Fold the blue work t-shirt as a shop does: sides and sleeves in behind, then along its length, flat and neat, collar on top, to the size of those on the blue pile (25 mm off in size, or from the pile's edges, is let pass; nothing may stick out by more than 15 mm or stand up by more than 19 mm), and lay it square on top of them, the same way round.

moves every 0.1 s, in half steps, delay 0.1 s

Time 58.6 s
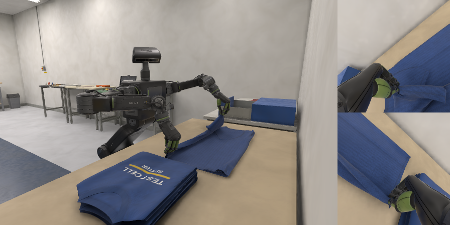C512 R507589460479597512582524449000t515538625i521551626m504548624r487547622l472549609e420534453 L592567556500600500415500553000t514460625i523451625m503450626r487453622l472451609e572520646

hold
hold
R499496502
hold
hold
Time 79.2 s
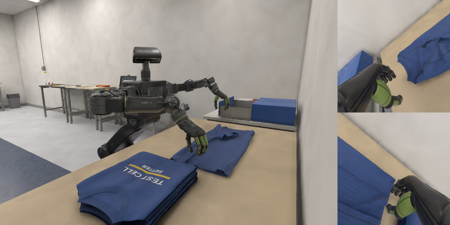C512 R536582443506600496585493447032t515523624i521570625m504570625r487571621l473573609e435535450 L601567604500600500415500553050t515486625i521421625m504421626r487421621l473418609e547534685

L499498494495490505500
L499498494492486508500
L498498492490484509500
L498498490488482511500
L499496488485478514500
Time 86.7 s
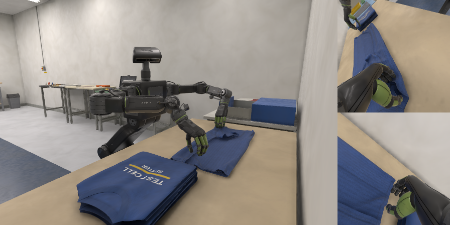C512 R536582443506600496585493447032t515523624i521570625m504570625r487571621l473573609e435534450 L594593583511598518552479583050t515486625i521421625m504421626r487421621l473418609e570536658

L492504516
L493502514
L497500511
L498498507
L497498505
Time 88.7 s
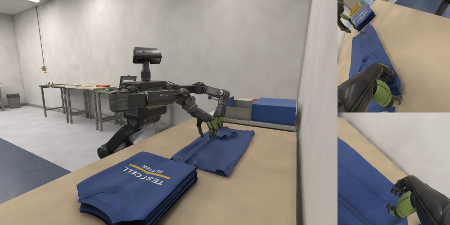C512 R553574474513599494590486458032t515523624i521570625m504570625r487571621l473573609e454532451 L593595589511598518552479583050t515486625i521421625m504420626r487420621l473418609e567537663

R537492567499494496500
R537494567499494496500e561494520 L499498502
R537496567499492496500e559492522 Lm501500499
R540498568499494496500
R542502568499494496500
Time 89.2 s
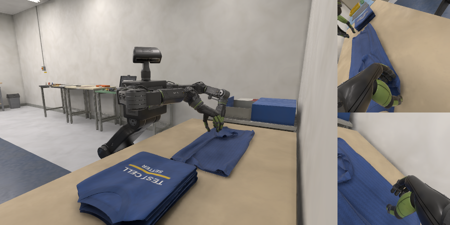C512 R566573495517598494592482465032t515523624i521570625m504570625r487571621l473573609e474531458 L593595590511598518552479583050t515486625i521421625m504420625r487420621l473418609e566536664

R546500569500494498500 L498500500
R547500571500494498500e566498541
R547502571499494496500e563498544
R548504570499494496500e562504549 L498498499
R548506568500494498500e561508553 Lm499501501
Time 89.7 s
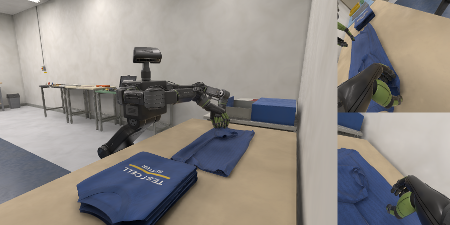C512 R580574514519598494593480470032t515523624i521570625m504570625r487571621l473573609e493531469 L593595590511598518552479583050t515486625i521421625m504420625r487420621l473418609e566536664

R547506566500496498500e555504554 L498500499
R547506566499496496500
R545506565499494496500 L496500501
R545506563501494496500
R542510560499494496500
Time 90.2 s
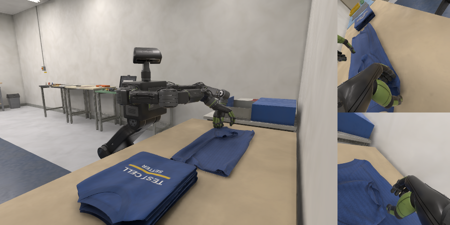C512 R592576531521598494594478475032t515523624i521570625m504570625r487571621l473573609e504533482 L593595590511598518552479583050t515486625i521421625m504421626r487420621l473418609e566537664

R537512557499494496500e535506557 L498500499
R534514553499494496500
R531514550499494496500 L498502500m501500500
R525522541
R518526531
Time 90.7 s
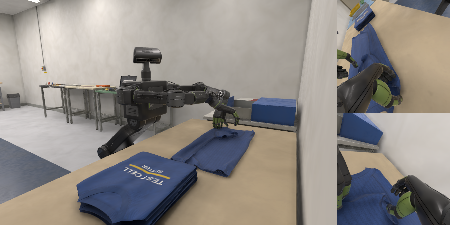C512 R604582547523597494595476480032t515523624i521570625m504570625r487571621l473573609e514537499 L593596590511598518552479583050t515486625i521421625m504421625r487420621l473418609e567537664

R511528520
R505524513e505536519
R500514506 Lm500499500
hold
R498498500
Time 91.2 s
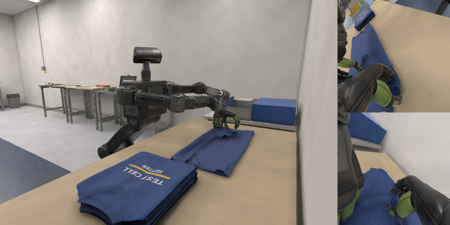C512 R606587550523597495595476480032t515523624i521570625m504570625r487571621l473573609e515543503 L593596590511598518552479583050t515486625i521421625m504421625r488420621l473418609e567537664

hold
hold
R498502499501498498500
R498506499501498496500
R495510497499500494500
R497512497498502492500
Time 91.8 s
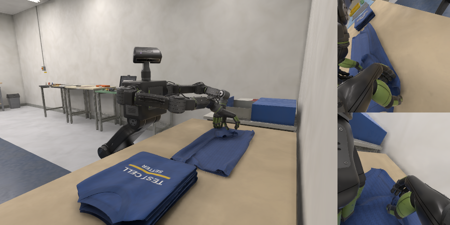C512 R606589550526596495594473481032t515523624i521570625m504570625r487571621l473573609e515544502 L593596590510598518552479583050t515486625i521421625m504421625r488420621l473418609e566537664

R499514494498500490500
R500514494498500490500e495524497
R506510490e494528500
R511506487e497520503
R515502484e499510504
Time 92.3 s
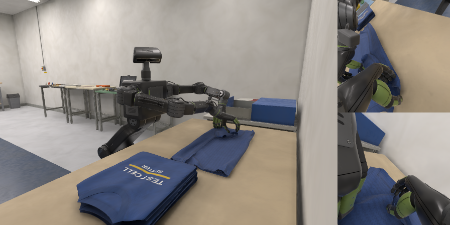C512 R608593548532595493593468480032t515523624i521570625m504570625r487571621l473573609e514550501 L593596590511598518552479583050t515486625i521421625m504421625r488420621l473418609e567537664

R515500486
R513498486
R513498486
R515498486
R517498485
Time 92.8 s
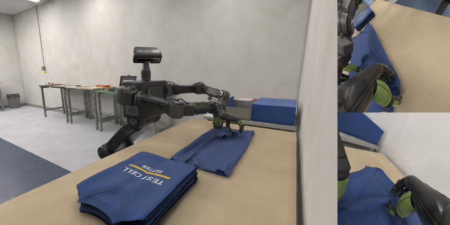C512 R612593544531595493593468481032t515523624i521570625m504570625r487571621l473573609e514550502 L593596590511598518552479583050t515486625i521421625m504421625r488420621l473418609e567537664

R515496486
R515496486
R515496486
R515498486 Lm500499501
R515498486
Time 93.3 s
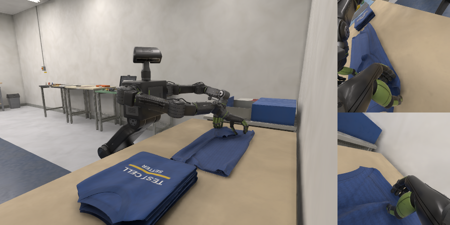C512 R617593541531595493593468481032t515523624i521570625m504570625r487571621l473573609e515550504 L593596590511598518552479583050t515486625i521421625m504421625r488420621l473418609e567537664

R515498486501500498500
R513496486 Li501500500
R513496486
R515494486
R516492488
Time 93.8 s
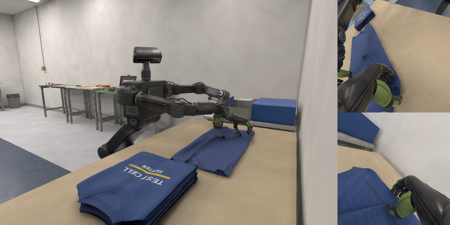C512 R622593537532595494592468480032t515523624i521570625m504570625r487571621l473573609e515550506 L593596590511598518552480583050t515486625i522421625m504421626r488420621l473418609e567537664

R512490489
R508490490 Li499500501
R504490493
R503492495
Lm500498500
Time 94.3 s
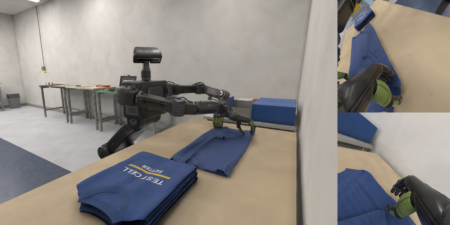C512 R625591534532595494593468480032t515523624i521570625m504570625r487571621l473573609e516549509 L593596590510598518552480583050t515486625i521421626m504421626r488420621l473418609e566537664

hold
Li500499499
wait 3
R497496497
hold
hold
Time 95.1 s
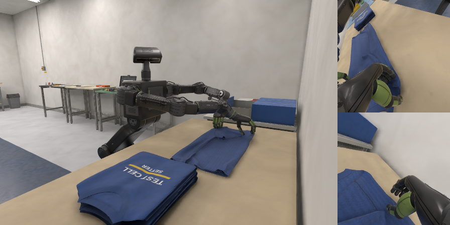C512 R625591534532595494592467480032t515523624i521570625m504570625r487571621l473573609e516549509 L593596590510598518552479583050t515486625i521420625m504420625r488420621l473418609e566537664

hold
R488488495500498502500t500496500i500504501m500504500r500504500l500504500 L498490500500500500500t500495500i500505500m500505500r500505500l500504500
R479478489499496504500e495482472 L498478500498500500500
R470466481499494504500i500503500 L496466499m500505500l500504500
R463460476501492506500 L496456499498500500500t500492499i500503500m500502500r500505500l500505500
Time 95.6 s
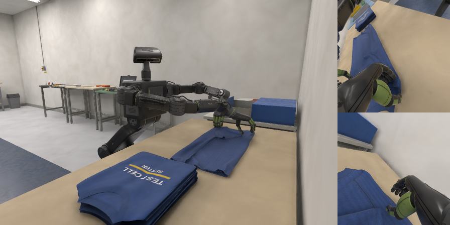C512 R621587532530595494594469483039t515520624i521574626m504574625r487574621l472577609e515546502 L593592590510598517552480583042t515481625i521425625m504425625r488425621l473422609e566536664

R453460468502488508500 L498454499496500501500t500499499i500500501r500501500l500502500
R444464465500484510500 L498456499496500501500t500501500i500501500r500499500l500499500
R436472458500482508500 L499462494497500503500l500498500
R432478457500480508500e455486427 L500470492497500503500i500500499
R426484452500478508500e446484425 L503474487497500503500
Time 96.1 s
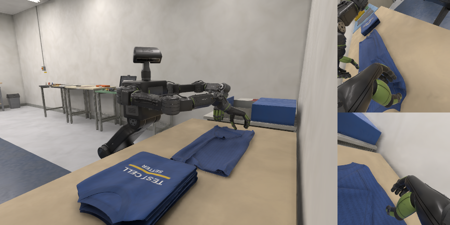C512 R608579523524597498597476495040t515519624i521574625m504574625r487575621l472577609e508542487 L592582589508599514552484584040t515481624i521426625m504425625r487425621l472423609e566534665

R424484451500476508500 L504474484496500501500
R421488449500478508500 L503476481496500501500
R421486449500478506500 L504476476497500503500
R422490453500478506500 L504482474497500503500
R423490455500476508500 L505484472496500501500
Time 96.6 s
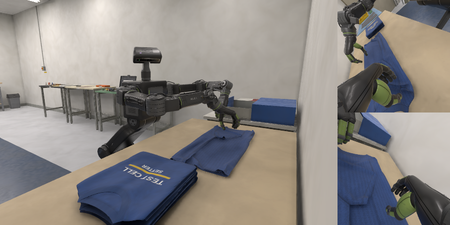C512 R587576510518598501597482516040t515519624i521574625m504574625r487575621l472577609e491539468 L594576584506599510553488584040t515481625i521425625m504425625r487425621l472423609e568533661

R424492461500476508500 L507486469496500501500
R428494468500478508500e440492466 L506488468497500503500
R433496478500478508500 L506492466497500503500
R437496487500478506500 L505494464496500501500
R439498495500478506500 L505498455496500501500
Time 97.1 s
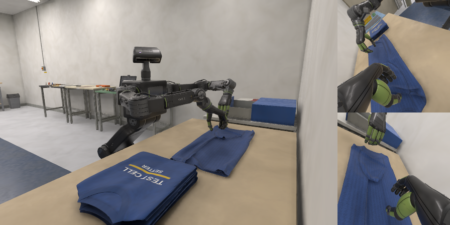C512 R568574502511599503592489537040t515519624i521574625m504574625r487575621l472577609e474538457 L596574575504600507553493584040t515481625i521425625m504425625r487425621l472423609e571532654

R438498499498478507500 L505498447
R435498504497476505500 L504498435496500501500
R434496506497476505500 L503498423
R432498509497478505500 L502498415498500500500
R435498512499478504500 L498498410496498501500
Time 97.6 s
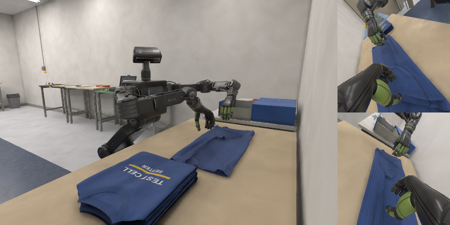C512 R550574502506600502583494556040t515519624i521574625m504574625r487575621l472577609e462539453 L598574557502600504553496585040t515481625i521425625m504425625r487425621l472423609e576532640

R439498513499478504500 L495498406
R444498516497478505500e478494495 L493498407496500501500
R451498516497478505500e483492496 L488498410
R458496515497478505500 L481498416496500501500
R468496514499482502500 L476496421
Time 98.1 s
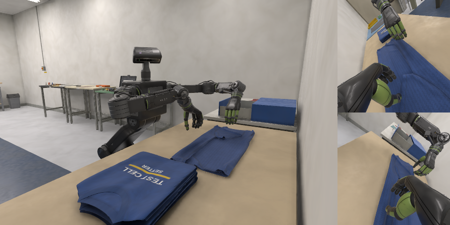C512 R534574506501600500567499574040t515519624i521574625m504574625r487575621l472577609e454538451 L595573529500600501553499585040t515481625i521425625m504425625r487425621l472423609e577532613

R477500514499486502500 L472500429
R481498513500490502500 L468500430
R483498515500492500500 L467500432
R485500514500492500500 L464502431
R487500514500492500500 L464502431
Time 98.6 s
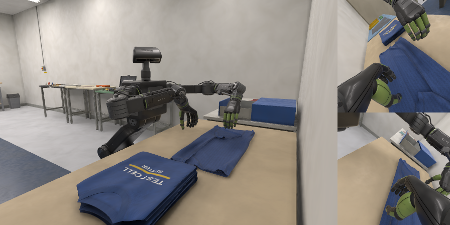C512 R529575510500600500560500580040t515519624i521574625m504574625r487575621l472577609e453539451 L586574508500600501553499585040t515481625i521425625m504425625r487425621l472423609e573532596

R489502515500492500500 L464504429
R494502516500492500500 L462504431
R498500515500494500500 L464504439
R499500513500496500500 L469502450
R501500512500496500500 L477500465
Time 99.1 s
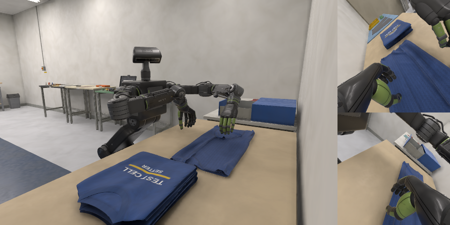C512 R527575513500600500554500584040t515519624i521574625m504574625r487575621l472577609e454539451 L577576490500600501553499585040t515481625i521425625m504425625r487425621l472423609e564532578

R502500510 L482500476
R501498506500498500500 L491500488
L498498499
hold
hold
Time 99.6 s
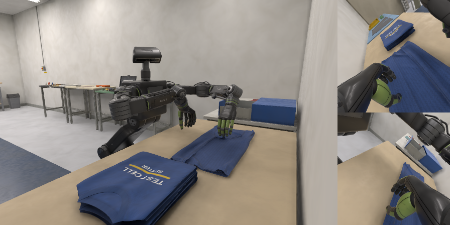C512 R528576514500600500553500585040t515519624i521574625m504574625r487575621l472577609e455540451 L575576486500600501553499585040t515481625i521425625m504425625r487425621l472423609e561532574

hold
hold
R501498504
R501498506 L499496504
hold
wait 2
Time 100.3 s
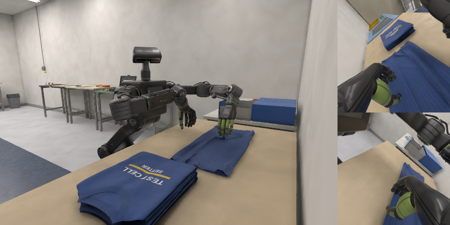C512 R528576514500600500553500585040t515519624i521574625m504574625r487575621l472577609e456540451 L575576487500600500553500585040t515481625i521425625m504425625r487425621l472423609e562532574

B501497500
B503489500
B507477500
B511466499
B514456499
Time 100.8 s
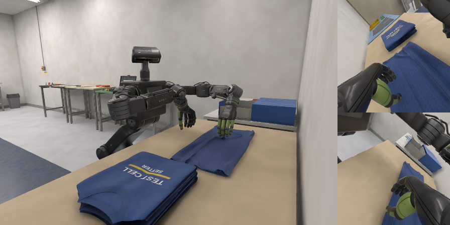C512 R526575509500600499553501585040t515519624i521574625m504574625r487575621l472577609e454540447 L573576481500600500553500585040t515481625i521425625m504425625r487425621l472423609e560532569

B515450499
B516445499
B517444499
B516447500
B515451500
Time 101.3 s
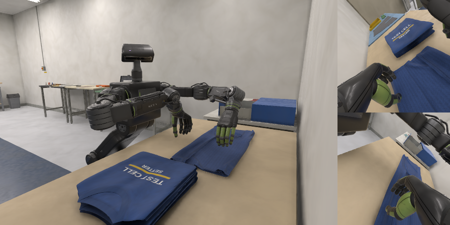C512 R518576478500600500553500585040t515519624i521574625m504574625r487575621l472577609e446540419 L565576450500600501553499585040t515481625i521425625m504425625r487425621l472423609e553532541

B513457499
B510467499
B507478499
B503489500
hold
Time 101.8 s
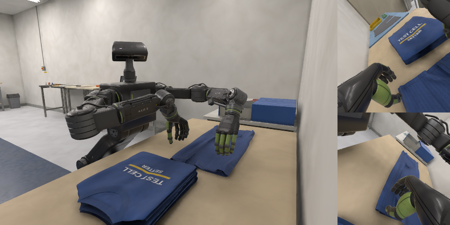C512 R512576458500600500553500585040t515519624i521574625m504574625r487575621l472577609e441539396 L559576430500600501553499585040t515481625i521425625m504425625r487425621l472423609e547532519

hold
hold
hold
hold
hold
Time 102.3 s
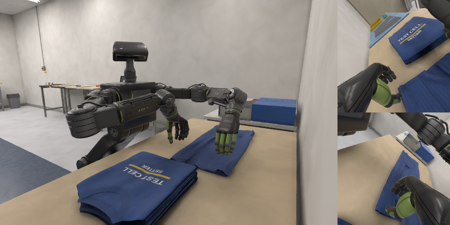C512 R513576459500600500553500585040t515519624i521574625m504574625r487575621l472577609e440540397 L559576431500600500553500585040t515481625i521425625m504425625r487425621l472423609e547532519

hold
hold
R501504504 L499504504
R502512501 L499510502
R502518501 L500518502
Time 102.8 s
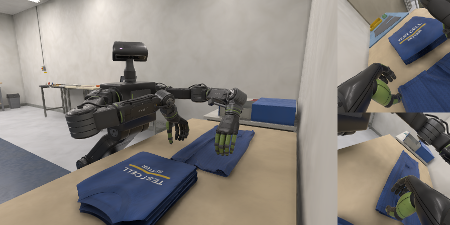C512 R513577459500600500553500585040t515519624i521574625m504574625r487575621l472577609e440540397 L559577431500600500553500585040t515481625i521425625m504425625r487425621l472423609e547533519

R502524501 L500524502
R505532503 L500530502
R507536502 L502534501
R507536502 L503538503
R507536502 L503536503
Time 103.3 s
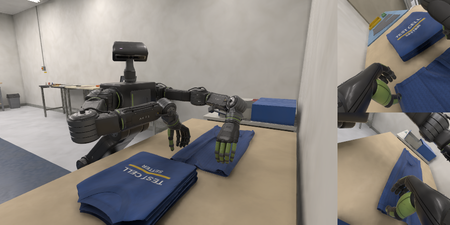C512 R515586459500600500553500585040t515519624i521574625m504574625r487575621l472577609e441545397 L560586431500600501553500585040t515481625i521425625m504425625r487425621l472423609e546537518

R507532502 L503532503
R504526501 L500526502498500500500
R502520501 L500520502
R501514504 L501512504
R500506502 L499504502
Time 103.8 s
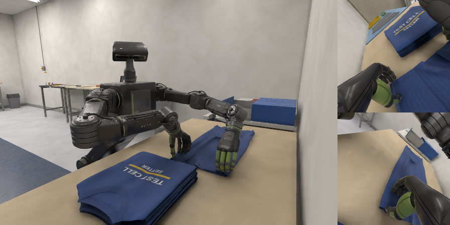C512 R516593459500600500553500585040t515519624i521574625m504574625r487575621l472577609e441548398 L561593431500600500553500585040t515481625i521425625m504425625r487425621l472423609e546541518

R500500502
hold
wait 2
R499502502 L499502504
R499506502 L499506504
R499508502 L499508504
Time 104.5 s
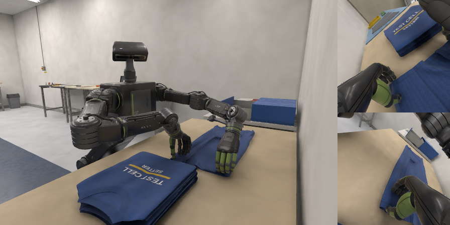C512 R516594459500600500553500585040t515519624i521574625m504574625r487575621l472577609e441549398 L561595431500600500553500585040t515481625i521425625m504425625r487425621l472423609e545542517

R499508502 L499508502
R499508502 L499508502
R500508502 L499508502
R500504502
hold
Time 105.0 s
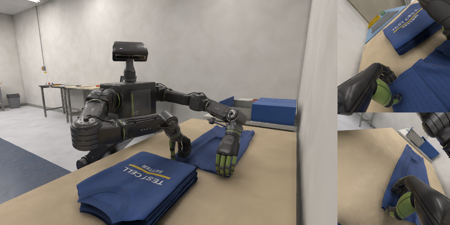C512 R516597459500600500553500585040t515519624i521574625m504574625r487575621l472577609e441550398 L561597431500600500553500585040t515481625i521425625m504425625r487425621l472423609e545543517

hold
Ri500501500
R499500502
R499502502 L499500504
L499502504
hold
R500500502i499500501
Lt501500499
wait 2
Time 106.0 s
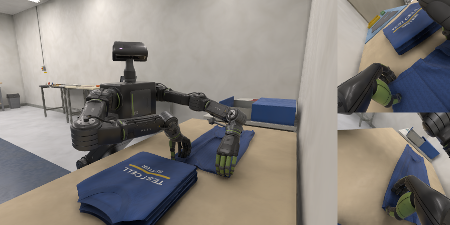C512 R516597459500600500553500585040t515519624i520574626m504574625r487575621l472577609e441550398 L561597431500600500553500585040t515480624i521425625m504425625r487425621l472423609e545544517

R499502502
R499504502i500500499 Lt501498500m500501500r500505500l500505500
Ri501500499 Lt501493500i500503500m500502500
Rm500501500 L499500502t501488499i500505500m500503500
Li500505499m500503499r500502500l500502500
Rt500499500 Lt500494500i500503500m500503500r500503500l500503500
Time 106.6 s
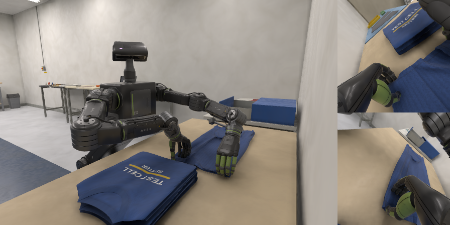C512 R516597459500600500553500585040t515519624i521574625m504574625r487575621l472577609e441550398 L561598431500600500553500585030t515474623i521429625m504428625r488430621l472428609e545544517

Lt500499500m500503500r500504500l500504500
Lt500502500
L499500502t500502500r500503500l500503500
L499502502t500502501
Lt500502501
Lt500502501
Rt500499501
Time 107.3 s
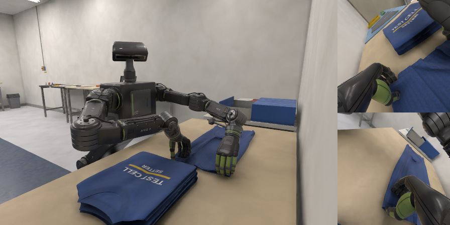C512 R516597459500600500553500585040t515520625i521574626m504574625r487575621l472577609e441550398 L561598431500600500553500585027t515473624i521431625m504431625r488436621l472433609e545544517

Ri500501501 Lr500501500
Rm500501501 Ll500501500
hold
Rt500506500i500494500m500496501r500495500l500496500 Lt500499500i500501500m500501500
R501504506m500495500 L501504506t501489497i500507499m500504499
R502504508t500507500i500493500m500494500l500496500 L502504510t502478493i500512497m500507498
R502504508t500506500i500493500m500494500r500495500l500495500 L502502510t503472489i499515495m500509497
R502504508t500507500i500493500m500495500 L502500508t502478491i499512496m500508498r500502500l500502500
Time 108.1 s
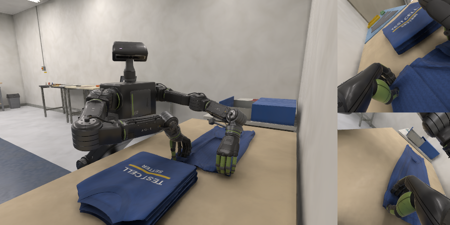C512 R517597460500600500553500585028t515525625i521567626m504568626r487569621l472572609e442550398 L561598432500600500553500585006t517458620i521439623m504436624r488436621l472434610e546544518

R502504508t500507499i500492499m500494499r500495500l500495500 L504498507i500511497r500503500l500503500
R502504508t500507499i500492499m500494500r500495500l500495500 L504498509m500507498r500503500
R502504508t501507499i500493499m500495500l500495500e509496502 L504500509t502484493i500513496m501508498r500503500l501503500
R504504507i500494500m500495500r500495500l500494500 L502500510t502483493i499514496m501509498r500503500
R502504508t501505500i500494500m500495500r500495500l500494500 Lt502483492l500502500
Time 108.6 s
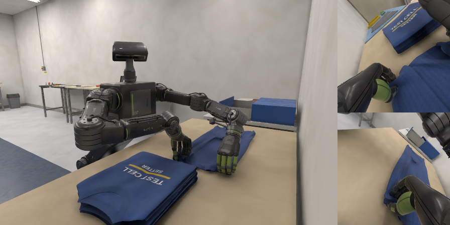C512 R518597461500600500553500585012t515532625i521558626m504560625r487562621l472563609e444549399 L562598433500600500553500585003t517457620i521439624m504438625r488440621l473438610e547544520

R502504510t500505500i500494500m500495500r500495500l500494500 L501500504t502482492i499515495m500509497r500503500l500502500
R502504510t501501499i500493499m500495500r500495500l500494500 Lt502481491i499516494m500510496r500503500l500503500
R502504508i500493499m500495500r500495500l500494500
R501504506t501502499i500493499m500494500r500495500l500494500 Lt502480491
Rm500494500r500495500l501494500
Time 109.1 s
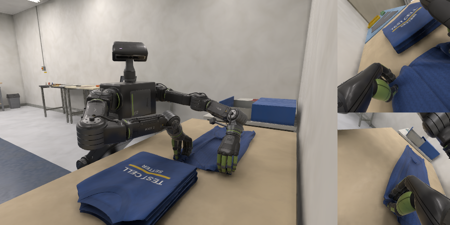C512 R519597463500600500553500585008t514529625i522550626m504553626r487554622l472554610e445550399 L562598433500600500553500585003t517457621i521439625m504439625r487443622l473442609e547544520

R499504504m500494500r500495500l501495500
Rt501512497i499496498m500498498r500495500 Lt502480490i499517494m501510496r500502500l500501500
Rt503525492i498490496m501495496
Rt504536486i498484493m501492495
Rt505536485i498482492
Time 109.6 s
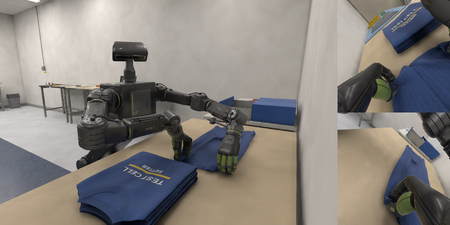C512 R519597463500600500553500585003t514532624i520549625m504550625r487548622l473549610e446550399 L562598433500600500553500585003t517457621i520439625m504439625r487444622l472443609e547544520

Lt502479490
Rt505535484i499482491m500490495
Li500518494m500511497l500501500
R499502502t505536484 L499500502m500511496
R499498502 L499496502i500518493r500502499
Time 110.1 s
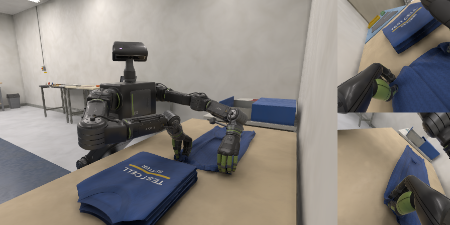C512 R519597463500600500553500585001t514533624i521548625m502549625r487548622l473549610e446550399 L562598433500600500553500585003t516457621i520439626m504440626r487444622l472443609e547544520

R499492502 L501490504t502477489i500518493m500511496l500501500
R497486503 L501484504r500502500
R497480505m503490495 L499478504r500502500
R498476507 L500474506t502476488i499519493m501511495l500501500
R500472506 L502474508r500502500
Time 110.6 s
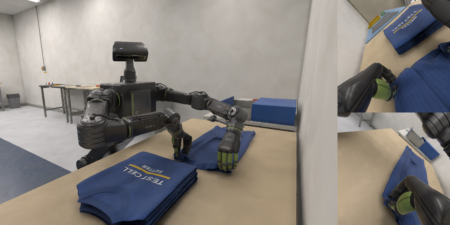C512 R518594463500600500553500585001t514533625i521549625m502549625r487548622l473549610e446548399 L563594434500600500553500585002t517457622i521439626m503440626r487446622l472445609e548542521

R501472506 L502474508m501511495
R502476508 L502474508m501512495l500501500
R502476510 L502474510i500520492
R503476514 L505476511
R504476516 L505476513t503475488
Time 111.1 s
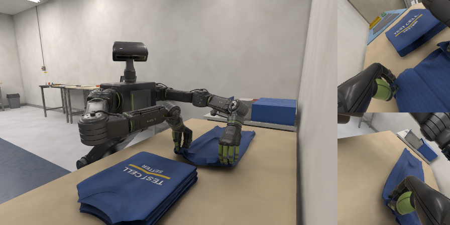C512 R519587465500600500553500585001t514533625i521549625m502549625r487548622l473549610e448545399 L564588435500600500553500585002t517458622i521440626m504441626r487447622l472446609e550538523

R506476515 L506476515
R506478515 L506476517r500501500
R508480515 L506478517l500501500
R508482515 L506482515
R505486513 L505486511
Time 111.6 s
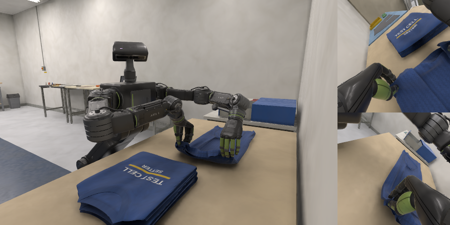C512 R521582468500600500553500585001t514533624i521549625m502549625r487548622l473549610e451544400 L565582439500600500553500585002t517457622i521440626m504441626r487448622l472446610e552536526

R503490512 L504488509
R502492508 L502492508
hold
hold
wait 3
R501494504 L501492506
